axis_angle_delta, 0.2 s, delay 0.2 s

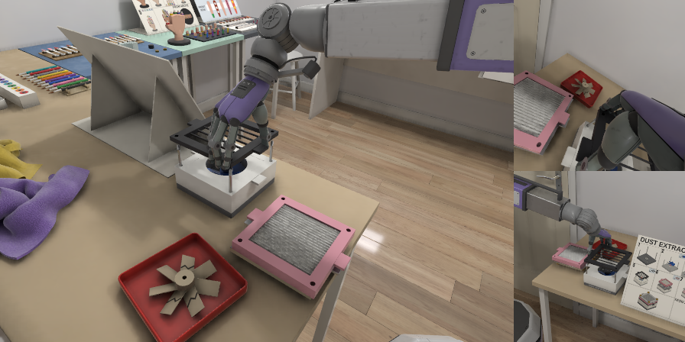R 661 90 897, -8 1 -100, 25 97 -1, 91, tips 15 -7 123, 20 98 121, 4 100 123, -12 105 119, -28 94 103. Base. Camera 391 517 1216, 40 -71 -58, -85 -52 5

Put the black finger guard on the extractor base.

position: 0.0 0.0 -1.8; rotation: -0.40 -0.78 -0.48 0.7; gripper: 7.6; thumb: -0.2 5.2 -0.7; index: 0.0 -2.8 0.3; middle: 0.1 -2.3 -0.1; ring: 0.1 -1.0 0.3; little: 0.0 0.0 -0.1
